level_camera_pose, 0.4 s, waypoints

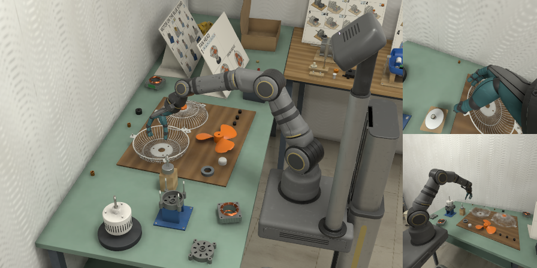R -173 1092 1495, -6 92 -39, -86 15 49, 57, tips 12 4 106, 18 73 105, 3 73 105. Base. Camera 1297, -1 59 81, 100 1 0
R457773624494592461414515549057t500500500i500500500m500500500 B500500500

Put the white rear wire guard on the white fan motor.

R472774644486591460471535589032t500514499i500488500m500488500
